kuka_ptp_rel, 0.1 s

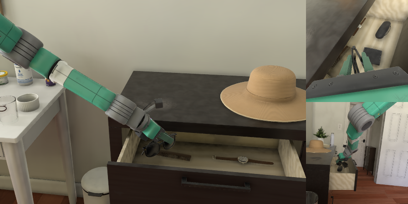R joints 15 49 114 76 3 -40 98, 239 -537 799, 32 -66 -68, -90 -44 0, 29. Torso joints 299. Base. Camera -793 -444 1448, 90 -4 -44, -5 -100 -1

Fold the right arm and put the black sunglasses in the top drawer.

PTP_REL {A1 -0.07, A2 -0.26, A3 -0.17, A4 -0.07, A5 0.12, A6 0.02, A7 0.23}
GRIP(19.3)
SET_torso({t1 -7.7})
